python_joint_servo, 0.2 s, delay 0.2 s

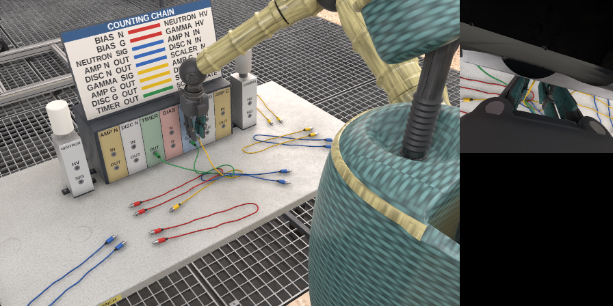R joints 120 21 37 90 -58 -53 54, 840 -128 108, 6 -1 -100, -14 -99 0, 21. Torso joints 644. Camera -209 644 961, 61 -53 -59, -67 -74 -3
arm.servo_j([2.101, 0.362, 0.653, 1.564, -1.011, -0.920, 0.940])
arm.gripper.move(0.021)
torso.move(0.644)

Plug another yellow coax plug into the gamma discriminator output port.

arm.servo_j([2.111, 0.365, 0.653, 1.569, -1.006, -0.925, 0.938])
arm.gripper.move(0.027)
